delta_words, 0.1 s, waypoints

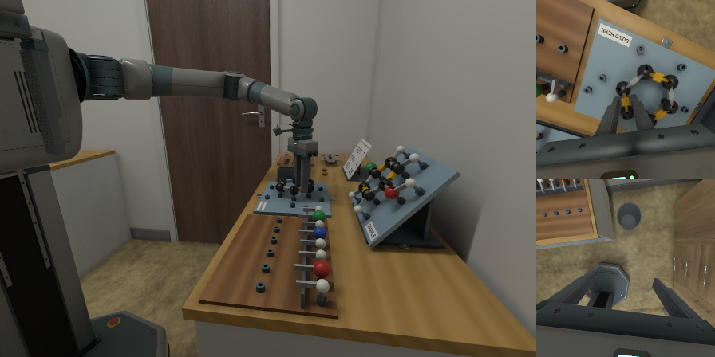R -300 49 261, 0 100 0, -42 0 -91, 128. L 109 289 839, 0 100 0, -35 0 94, 29. Base. Camera 337, -1 29 96, 100 2 0

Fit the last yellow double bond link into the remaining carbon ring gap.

R right 0 tipaway 0 L up 1 tipaway 0 close 2 B500500500
